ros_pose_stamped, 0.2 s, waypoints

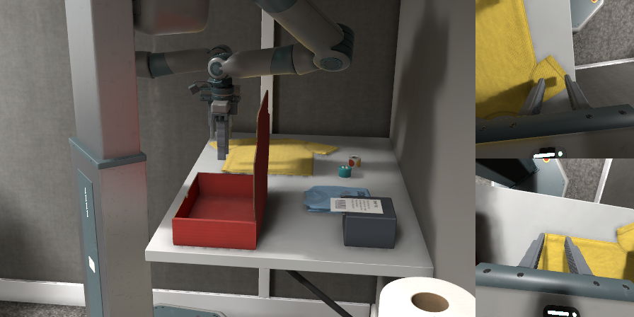R 259 71 49, 0 0 -100, 62 79 0, 46. L 359 262 39, 0 0 -100, -79 62 0, 45. Base. Camera -585 -1430 634, 48 81 -33, 86 -51 0
right_pose: {position: {x: 0.2585, y: 0.0713, z: 0.0488}, orientation: {x: -0.327, y: -0.945, z: 0.001, w: 0.002}}
right_gripper: {position: 0.0455}
left_pose: {position: {x: 0.3585, y: 0.2620, z: 0.0391}, orientation: {x: 0.437, y: -0.900, z: -0.001, w: 0.001}}
left_gripper: {position: 0.0450}
base: {forward: 0.0000, left: 0.0000, turn_left: 0.000}

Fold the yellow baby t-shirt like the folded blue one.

right_pose: {position: {x: 0.2576, y: 0.0731, z: 0.0281}, orientation: {x: -0.323, y: -0.946, z: 0.002, w: 0.002}}
left_pose: {position: {x: 0.3576, y: 0.2638, z: 0.0282}, orientation: {x: 0.432, y: -0.902, z: 0.002, w: 0.001}}
base: {forward: 0.0009, left: 0.0003, turn_left: 0.001}
